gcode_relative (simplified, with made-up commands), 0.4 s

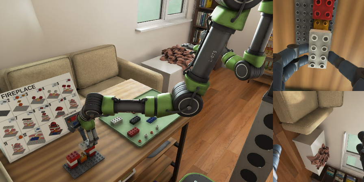R 538 -410 270, 83 -23 -50, 51 -4 86, 126, tips 0 -75 146, 12 74 147, -12 74 147. L 464 496 89, -4 2 -100, 100 1 -4, 25, tips 0 21 144, 12 -21 146, -12 -22 146. Base. Camera -146 858 751, 58 -64 -50, -72 -69 4

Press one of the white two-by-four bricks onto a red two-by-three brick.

T1 G91 G1 X-0.2 Y-0.3 Z0.0
T2 G91 G1 X-1.5 Y-0.3 Z-7.3 A0.0 B0.0 C0.0 S10.3
